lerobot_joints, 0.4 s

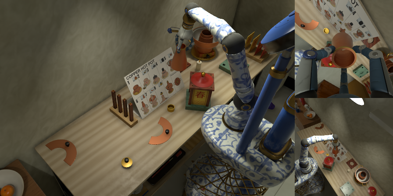R joints -38 18 -58 86 21 78 52, 520 -36 392, 13 5 -99, 30 -95 0, 51, tips 0 -33 146, 28 17 146, -29 17 146. Torso joints 568. Base. Camera -241 1004 1339, 48 -48 -73, -71 -71 0
{"j1.pos": -38.0, "j2.pos": 18.4, "j3.pos": -57.6, "j4.pos": 86.3, "j5.pos": 20.8, "j6.pos": 77.6, "j7.pos": 51.9, "grip.pos": 36, "thumb_x.pos": 0.0, "thumb_y.pos": -33.1, "thumb_z.pos": 146.1, "index_x.pos": 28.5, "index_y.pos": 17.3, "index_z.pos": 146.1, "middle_x.pos": -28.9, "middle_y.pos": 17.3, "middle_z.pos": 146.2, "t1.pos": 568.2, "forward.pos": 0.0, "left.pos": 0.0, "turn_left.pos": 0.0}

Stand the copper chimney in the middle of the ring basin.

{"j1.pos": -38.1, "j2.pos": 18.3, "j3.pos": -57.6, "j4.pos": 86.3, "j5.pos": 20.7, "j6.pos": 77.6, "j7.pos": 52.0, "grip.pos": 25, "thumb_x.pos": 0.0, "thumb_y.pos": -5.8, "thumb_z.pos": 134.5, "index_x.pos": -6.2, "index_y.pos": -0.2, "index_z.pos": 127.1, "middle_x.pos": 5.1, "middle_y.pos": -2.6, "middle_z.pos": 126.6, "t1.pos": 568.2, "forward.pos": -0.2, "left.pos": -107.8, "turn_left.pos": -0.1}
